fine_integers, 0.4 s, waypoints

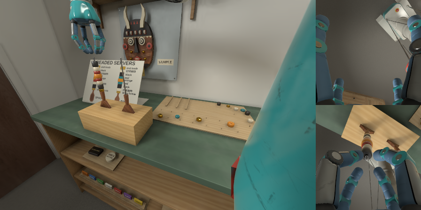R 593 -236 1114, 0 -1 -100, -100 -7 0, 27, tips 0 -19 123, 19 0 123, 0 21 123, -21 0 123. L 455 161 1274, 0 0 -100, 0 -100 0, 126, tips 0 73 123, 73 0 123, 0 -73 123, -73 0 123. Base. Head -49 26. Camera 137 -69 1101, 59 -68 -44, -75 -66 0
59291,-23572,111388,22850,-21407,92,2682,0,-1928,12320,1881,0,12328,0,2094,12347,-2100,0,12262,45472,16107,127372,31392,-65,16,12610,0,7272,12312,7280,0,12308,0,-7277,12310,-7279,0,12308,0,0,0,-8493,4505

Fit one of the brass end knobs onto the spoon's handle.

60090,-31406,111650,24529,-19456,70,5735,0,-3526,12345,3518,0,12344,0,3559,12360,-3584,0,12322,45450,16093,127378,31392,-66,31,12610,0,7273,12311,7280,0,12308,0,-7278,12309,-7280,0,12308,-13,-7,-1,-8491,4505
